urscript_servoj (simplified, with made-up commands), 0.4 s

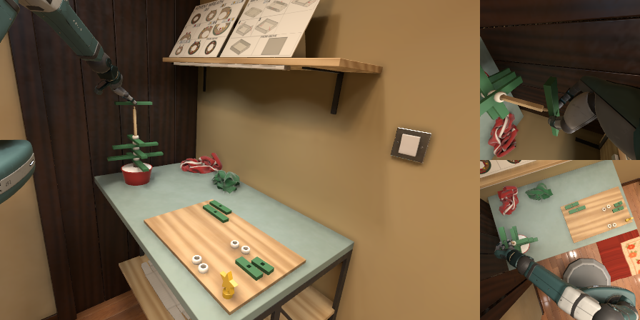R joints -63 28 97 -2 -61, 389 601 378, 70 22 -68, -30 95 0, 11, tips 15 28 124, 15 64 125, 7 45 63. Torso joints 756. Base. Camera 413 -659 520, 35 88 -30, 93 -35 8
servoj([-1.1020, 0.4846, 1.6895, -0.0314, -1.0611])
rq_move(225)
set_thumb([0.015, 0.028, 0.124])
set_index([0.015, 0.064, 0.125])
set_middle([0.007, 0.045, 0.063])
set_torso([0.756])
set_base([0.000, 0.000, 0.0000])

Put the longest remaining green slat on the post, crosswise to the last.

servoj([-1.1012, 0.5134, 1.7045, -0.0753, -1.0615])
rq_move(255)
set_thumb([0.016, 0.039, 0.121])
set_index([0.017, 0.055, 0.122])
set_base([0.000, 0.000, 0.0001])
